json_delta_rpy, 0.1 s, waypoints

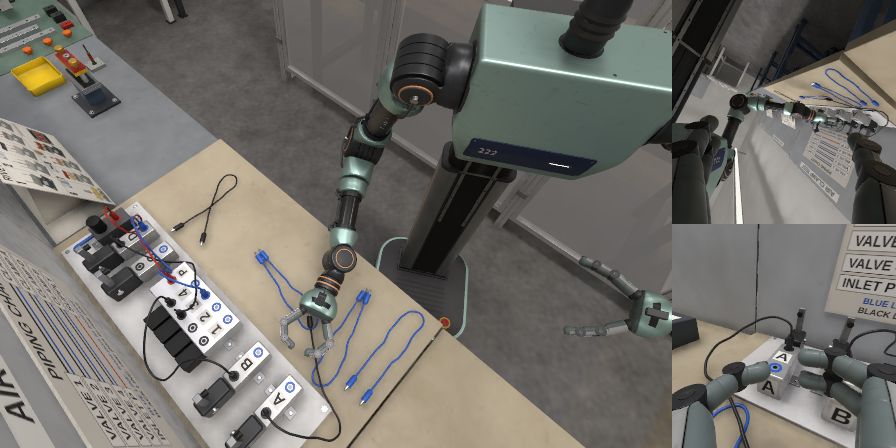R 526 -366 934, 98 -17 -11, -15 -97 17, 24, tips 0 -21 130, 12 20 131, -12 20 131. L 302 188 1060, -23 -91 -34, 93 -10 -36, 126, tips 0 75 145, 12 -74 147, -12 -74 147. Base. Camera 673 -263 1780, -50 -10 -86, -23 97 2

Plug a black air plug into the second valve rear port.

{"right": {"position": {"x": -26.6, "y": -1.2, "z": -5.9}, "rotation": {"roll": -12.3, "pitch": 13.3, "yaw": 21.0}, "thumb": {"thumb_x": 0.0, "thumb_y": 0.1, "thumb_z": 0.0}, "index": {"index_x": 0.0, "index_y": 0.2, "index_z": 0.4}, "middle": {"middle_x": 0.0, "middle_y": 1.5, "middle_z": 0.0}}, "left": {"position": {"x": 0.0, "y": -0.1, "z": -0.1}}, "base": {"forward": 0.0, "left": 0.1, "turn_left": 0.0}}
